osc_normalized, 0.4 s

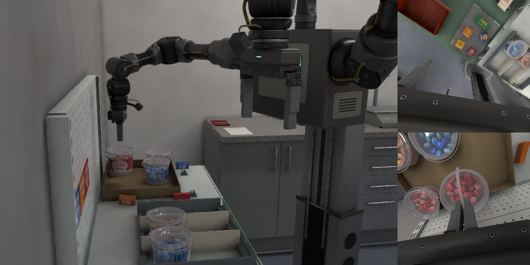R 424 -629 205, 0 0 -100, 47 88 0, 4. L 504 382 471, 0 0 -100, 0 -100 0, 110. Base. Camera 987 956 610, -50 -84 -22, -86 51 1

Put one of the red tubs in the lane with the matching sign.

[0.012, 0.361, 0.192, -0.006, -0.002, 0.446, 1.00, 0.000, 0.000, 0.000, 0.000, 0.000, 0.000, -1.00, 0.000, 0.000, 0.000]
